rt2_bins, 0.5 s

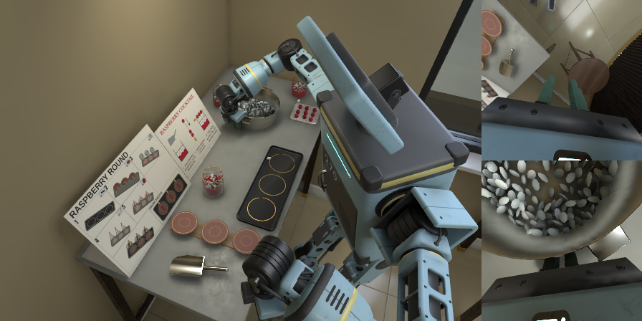R 282 -588 875, -26 -16 -95, -54 84 1, 10. L 415 332 1183, 0 0 -100, -1 100 0, 27. Base. Camera 529 609 1970, -15 -66 -74, -98 20 1

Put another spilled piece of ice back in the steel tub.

0 135 136 159 128 128 128 235 128 128 128 128 128 128 192 128 128 128
